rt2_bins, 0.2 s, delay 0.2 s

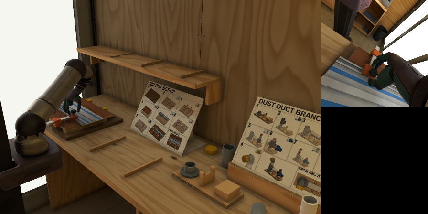R 436 384 103, -1 1 -100, -100 7 1, 40, tips 15 19 124, 24 74 126, 7 74 125, -10 40 67, -21 39 60. Base. Camera -333 -1229 811, 62 69 -37, 74 -67 -1

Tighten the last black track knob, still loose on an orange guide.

0 128 128 129 128 128 128 174 128 132 128 128 124 128 128 124 128 128 128 128 128 128 128 128 128 128
